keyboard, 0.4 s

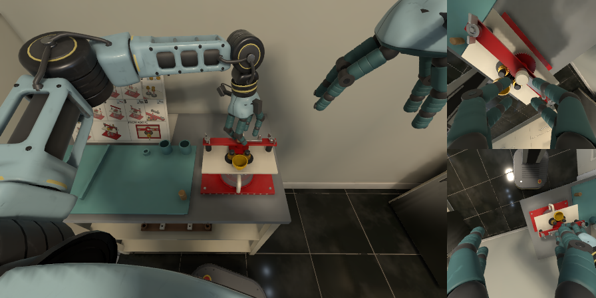R 219 165 221, 0 100 0, -95 0 30, 112, tips 19 -66 131, 19 66 131, -19 66 131, -19 -66 131. L 62 372 354, 10 99 -10, 71 0 71, 32, tips 19 24 131, 19 -24 131, -19 -24 131, -19 24 131. Base. Camera 585, 0 78 63, 100 0 0

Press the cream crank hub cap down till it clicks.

R> d1 L> r1 i3 j3
